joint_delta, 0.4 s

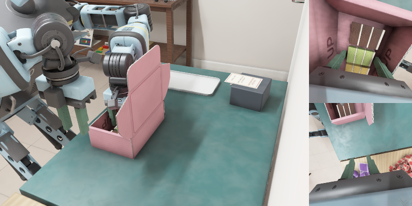R joints 139 48 -83 93 102 -106 -43, 541 -281 201, -1 2 -100, 100 1 -1, 36. L joints 129 5 -97 83 94 -84 -12, 512 -39 30, 1 2 -100, -100 0 -1, 85. Torso joints 279. Base. Camera 942 -665 583, -39 75 -54, 90 43 -5

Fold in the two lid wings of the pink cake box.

R499450507457503506510500 L565552561547561457499500 B500500500
